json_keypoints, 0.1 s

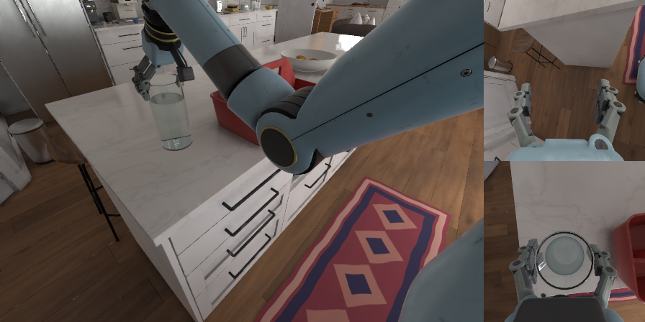R 633 -306 207, 49 -4 -87, -9 -100 0, 86. L 601 259 191, 43 -53 -73, -90 -16 -42, 104. Camera 130 -62 407, 53 -56 -64, -73 -69 0
{"right": {"points": [574.2, -301.0, 311.5, 637.7, -253.3, 207.1, 628.4, -359.1, 207.1]}, "left": {"points": [548.9, 322.5, 278.1, 545.4, 248.9, 164.9, 656.4, 268.7, 216.5]}}

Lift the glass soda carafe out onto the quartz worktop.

{"right": {"points": [571.1, -291.2, 282.6, 632.5, -252.8, 177.7, 625.5, -338.1, 177.3]}, "left": {"points": [547.9, 322.2, 278.7, 544.6, 248.5, 165.5, 655.5, 268.4, 217.3]}}
